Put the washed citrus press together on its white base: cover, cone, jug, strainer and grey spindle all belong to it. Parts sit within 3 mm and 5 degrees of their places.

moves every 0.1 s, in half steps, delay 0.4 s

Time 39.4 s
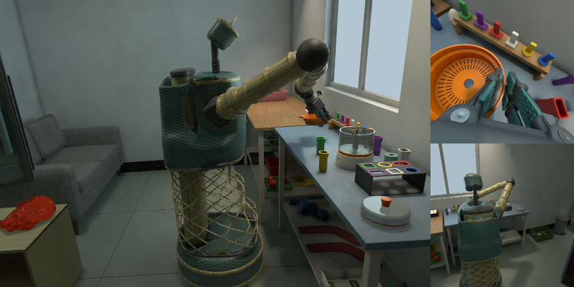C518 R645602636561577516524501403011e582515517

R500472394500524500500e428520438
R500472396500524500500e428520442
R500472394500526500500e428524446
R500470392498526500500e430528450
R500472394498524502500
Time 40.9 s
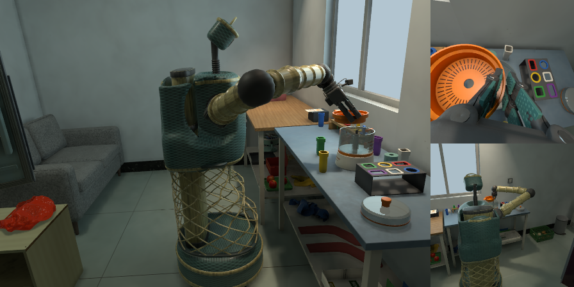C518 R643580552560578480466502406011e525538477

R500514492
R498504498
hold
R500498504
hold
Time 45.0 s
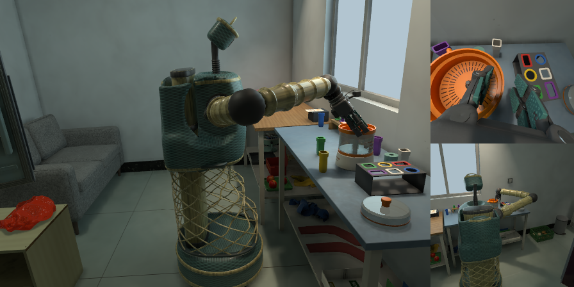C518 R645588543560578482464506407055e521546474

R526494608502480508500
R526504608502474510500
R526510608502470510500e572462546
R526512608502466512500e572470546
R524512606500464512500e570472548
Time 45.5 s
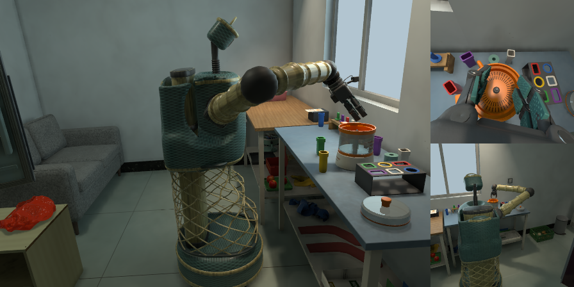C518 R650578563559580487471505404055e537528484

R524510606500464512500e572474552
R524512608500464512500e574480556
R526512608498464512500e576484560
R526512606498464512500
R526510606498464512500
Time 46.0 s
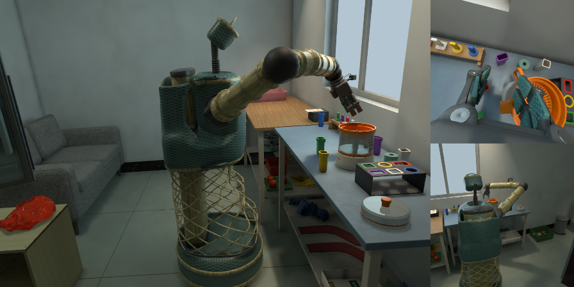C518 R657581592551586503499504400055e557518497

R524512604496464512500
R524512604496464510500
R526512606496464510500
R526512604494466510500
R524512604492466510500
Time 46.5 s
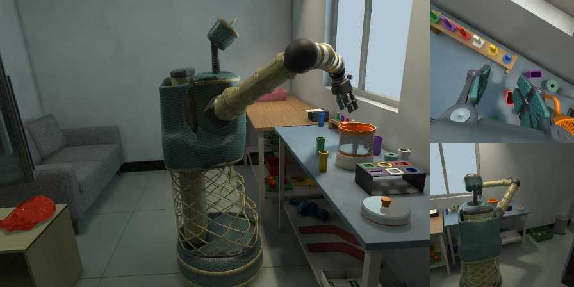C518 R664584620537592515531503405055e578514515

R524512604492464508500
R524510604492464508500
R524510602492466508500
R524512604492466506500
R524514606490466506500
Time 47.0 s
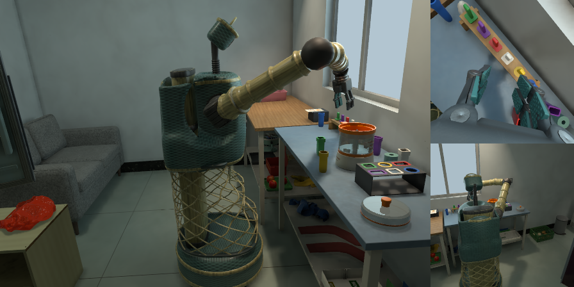C518 R671587649522596519560502420055e598515538

R524512604490466504500
R524516602490466504500
R524520604490466504500
R526526604490470502500
R526530602490472500500
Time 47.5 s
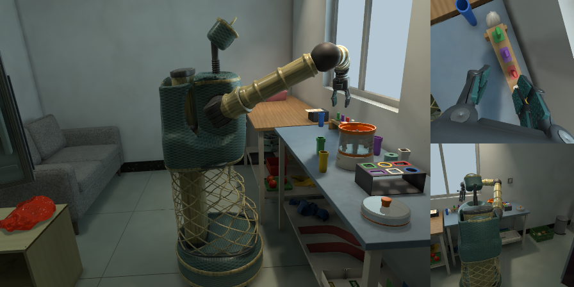C518 R678591676509598515582502443055e614521567

R524538598492478500500
R522548592494484500500
R520560580496490498500
R516564562498494498500
R510562538
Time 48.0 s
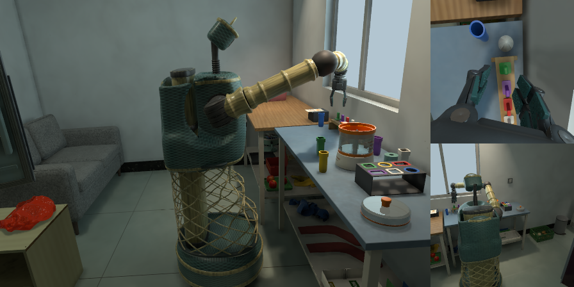C518 R686597704502600507595501469055e622531600

R506552518
R504536504
R500518500
hold
hold
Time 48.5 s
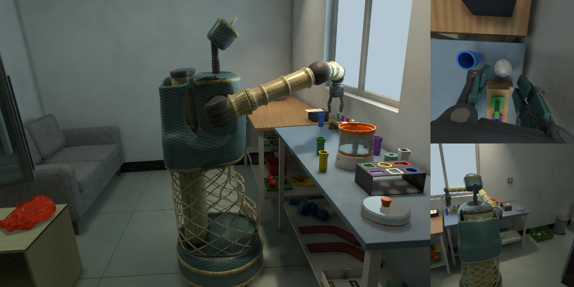C518 R690612720500600504597501476055e625541617

R500500500
hold
R500500498
hold
hold
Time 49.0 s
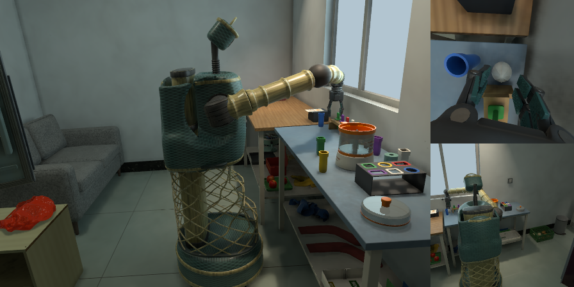C518 R690617721501600505597500475055e625544617

hold
R500522504500500500512
R498544506
R498564506
R500566502
R500556500
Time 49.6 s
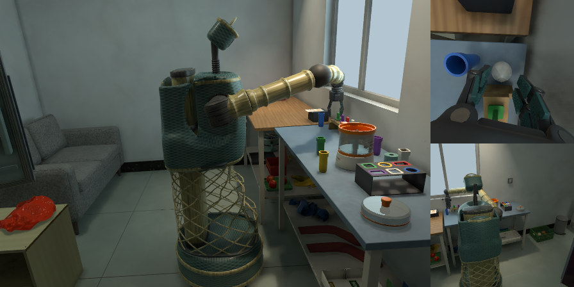C518 R690617721501600505597500475055e625544617

R500540500
R500520500
hold
hold
hold
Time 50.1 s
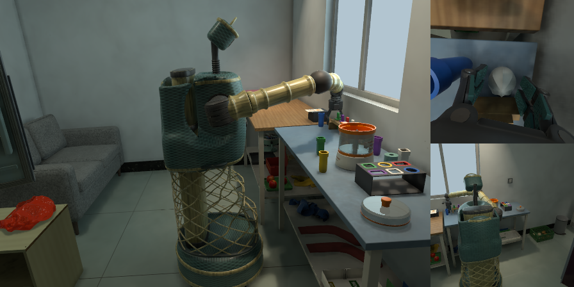C518 R690633722501600505597500475067e627552618

hold
R500500498
hold
R500500498
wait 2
R500500500500500500460
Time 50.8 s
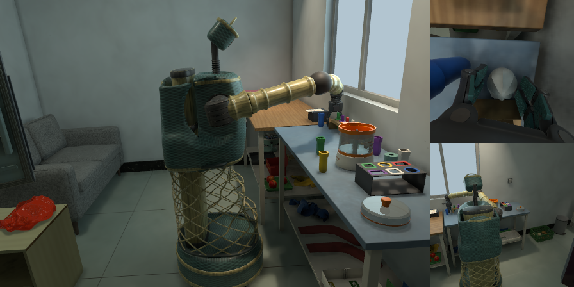C518 R690634721501600505597500475067e627553618

R500500500500500500460
R500500500500500500460
R500500500500500500490
R500500500500500500490
R500500500500500500490
hold
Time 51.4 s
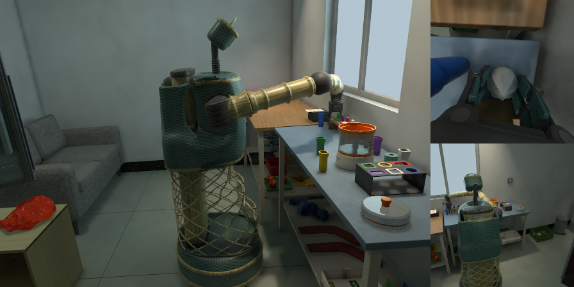C518 R690634721501600505597500475053e627553618

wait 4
R500476500
R500448500
R498416500
R498400500
R496390492
R492392478500502500500
R486404454500504500500
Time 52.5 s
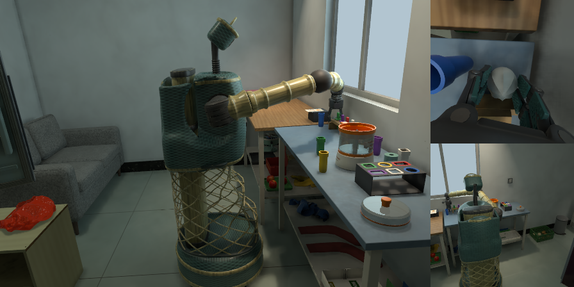C518 R690625721501600505597500475053e626548617

R482420434500508502500
R476442414500512502500
R472462400500516502500e484450396
R470478392500522502500
R468484390500524502500
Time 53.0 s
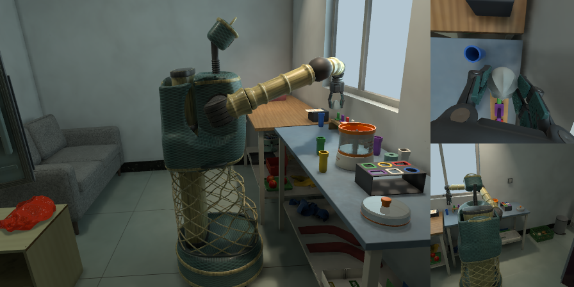C518 R687598712502600505596500472053e623533607

R468488392498526502500
R470490390498528502500
R468490390500528502500
R468490388500528502500
R468490388498526502500
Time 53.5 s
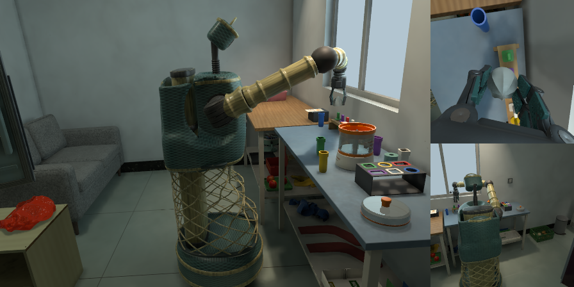C518 R679591685503600505589500454053e617522578

R468490392498526502500
R470488394500528500500
R470490390500528500500
R468490388498528502500
R468490390498526502500
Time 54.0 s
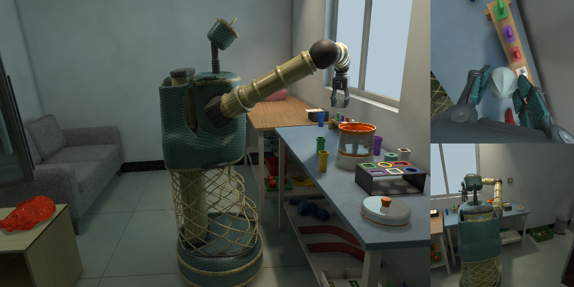C518 R670588656504600504575500434053e605515552

R468488394498526502500
R468488392500528502500
R468488392500528502500e436508418
R470488390498526500500e434512420
R470490390498526502500
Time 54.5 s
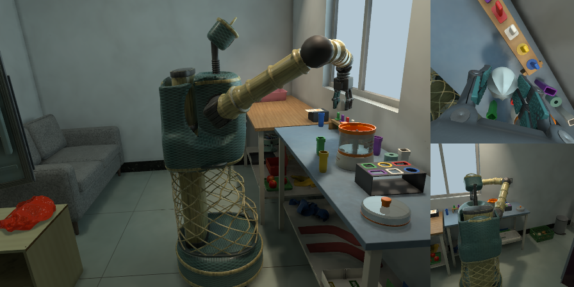C518 R661585627505600503556500417053e589512528

R468490392500526502500
R468490392498526502500
R468488392498526500500
R470488392498522500500
R468488394498518502500
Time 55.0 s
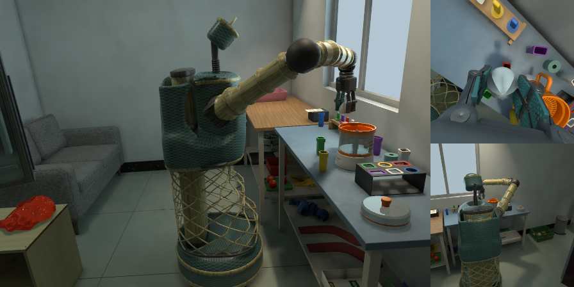C518 R652582598505600503534501406053e569515506

R470494398500514502500e432542444
R474500406500510500500
R480518426
R486530452498502502500
R494530478
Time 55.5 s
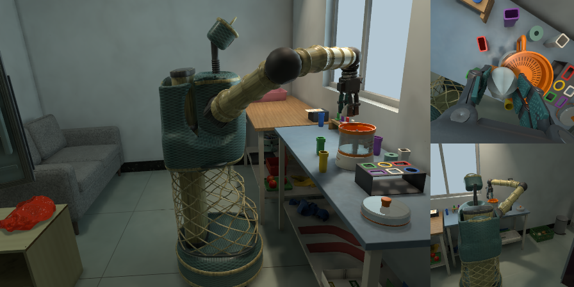C518 R643579569505600502516501401053e549523490

R498518492
R498508498
hold
hold
R502500504
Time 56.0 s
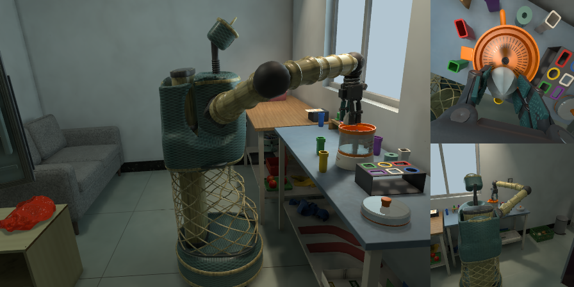C518 R640585557505600501513500401053e541530484

hold
R500498502
hold
hold
hold
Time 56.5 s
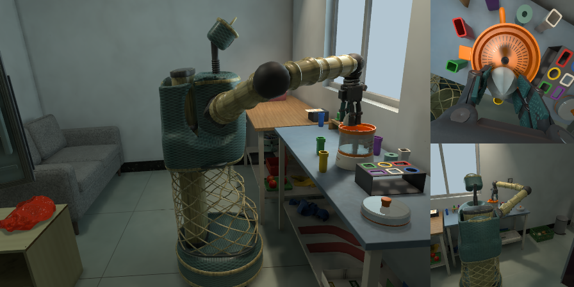C518 R640585557505600501513500401053e542530484

hold
hold
R498500504
hold
R500498502
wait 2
R516502504
R532504506500498500500
R540510508
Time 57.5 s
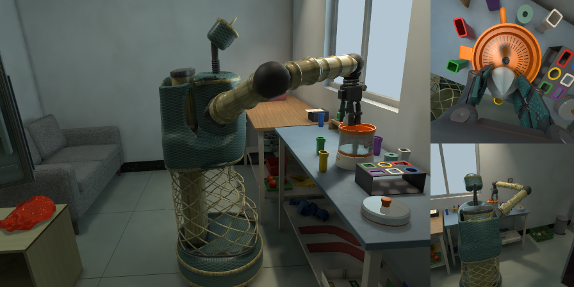C518 R640585558505600501513500401053e542530484

R536514508
R522516506
R512518502
R504520502
R502520502
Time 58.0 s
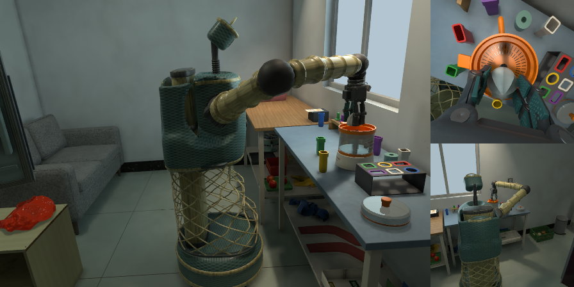C518 R647587559504600501514501401053e548528487

R500518500
R500516500
hold
hold
R500500502
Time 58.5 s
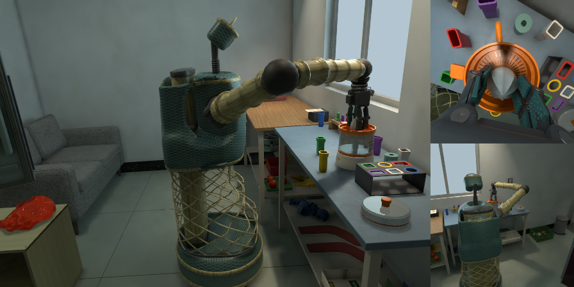C518 R649592559504600501514500401053e549529487

R500492500500506500500
R500492500500518500500
R500494502500530500500
R500498504498532500500e504498502
R500502502498528500500
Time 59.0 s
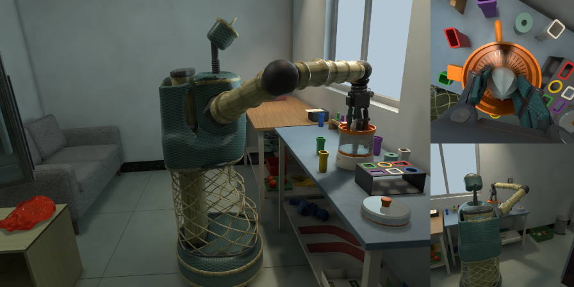C518 R649593559505600501514500401053e549529487

R498508500500516500500
R498510500
R500508502
R500506502500500500500
hold
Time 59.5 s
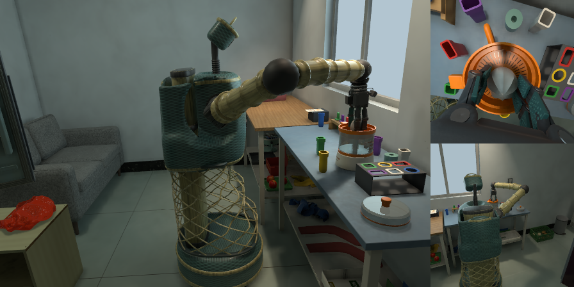C518 R649592559505600499489500401053e550529488

hold
R500498500500502500500
R500492500500506500500
R500492500500516500500
R500494502500528500500
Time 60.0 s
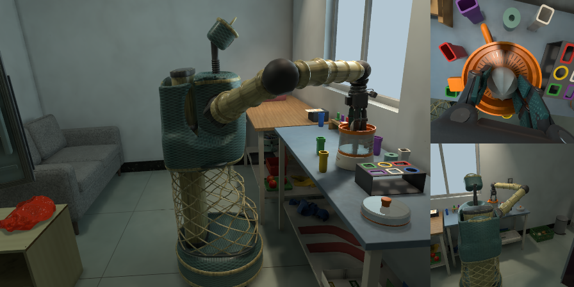C518 R649593559505600500488500401053e549529488

R500498502500534500500
R500500502500536500500
R500504502500534500500
R500508502498528500500
R500510502498516500500
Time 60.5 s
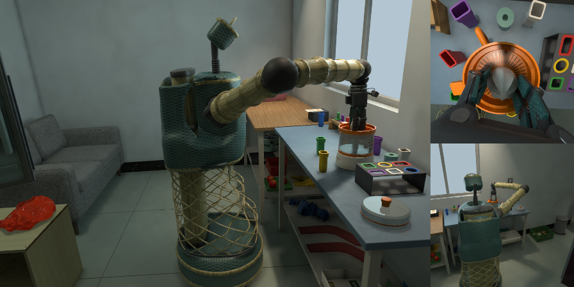C518 R649592559505600499470500405053e549527488

R500508502500506500500
hold
hold
hold
R500504502
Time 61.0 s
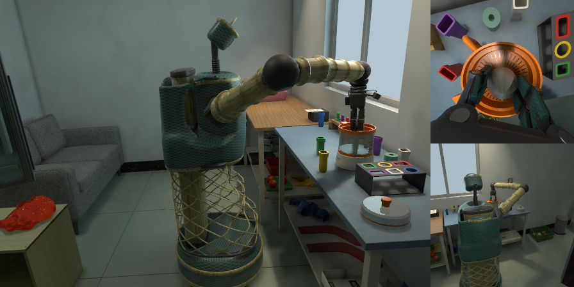C518 R649594559505600497451500413053e550526489

R500512500
R500514500
R498510500
R498504502
hold
hold
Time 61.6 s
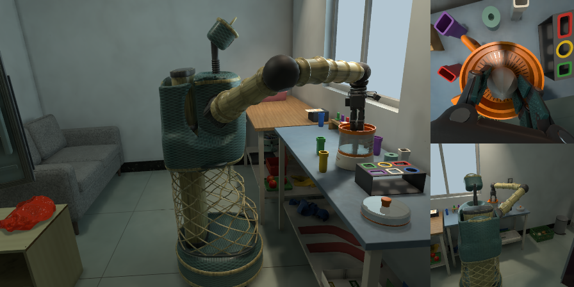C518 R649596559504600498451500413053e550527489

hold
R500500500500500500514
hold
R500498502
R500498502
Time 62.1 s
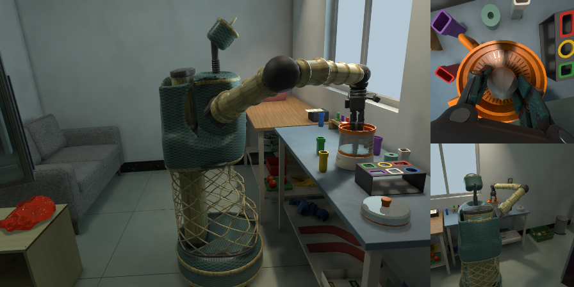C518 R649597559504600498452500413053e550527489

hold
hold
R500476502
R500452500
R498434496
R494432484
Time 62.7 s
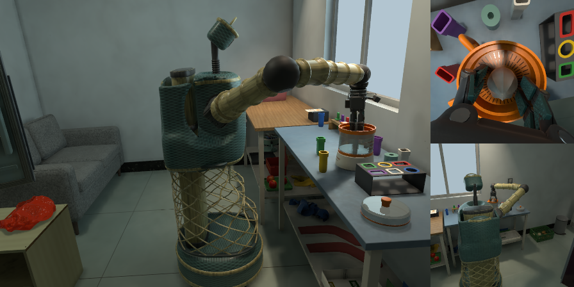C518 R649597559504600498451500413067e550527489

R490448458498502498500
R484468432498504496500
R478492410494506492500e440542458
R476508398492508486500
R476522396488510484500
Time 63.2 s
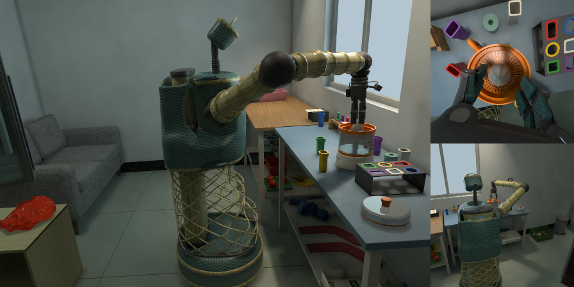C518 R648582555505600497451500413067e545523488

R476526396486512482500
R478530398486512480500
R478532400486512480500
R476534398484514480500
R476534398484514482500
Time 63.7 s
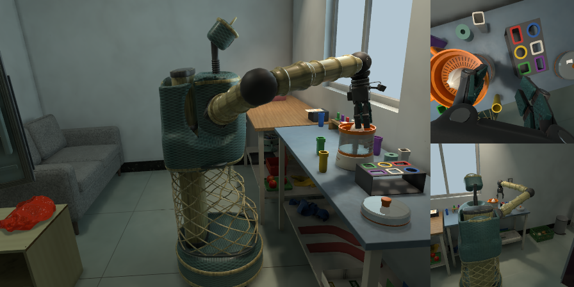C518 R642584528517598489444500417067e526538477

R478532400484512482500
R478532398482512482500
R476532396482514482500
R476532396482514482500
R476532398482512484500
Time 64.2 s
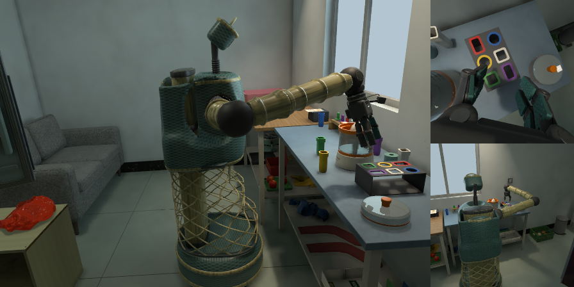C518 R635593500532591474435501424067e508561469

R478532400482512484500
R478530404484510486500
R480526412488508490500
R482520428492506494500e468538508
R488516448e478524506
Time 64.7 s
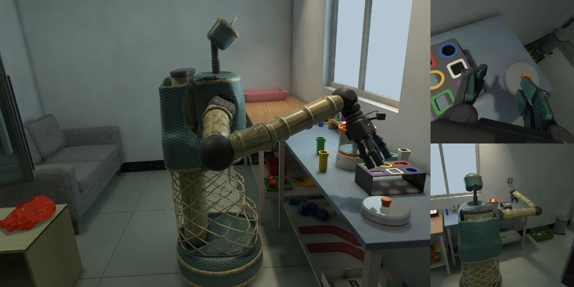C518 R629601475540582459428500431067e495582468

R490508468
R494504486
R498498498
R502496506
hold
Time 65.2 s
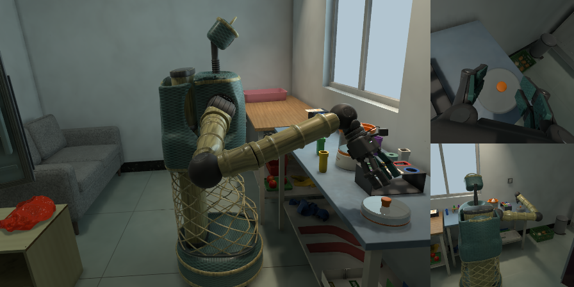C518 R624607455543576451424501435067e485598471

hold
hold
hold
hold
hold
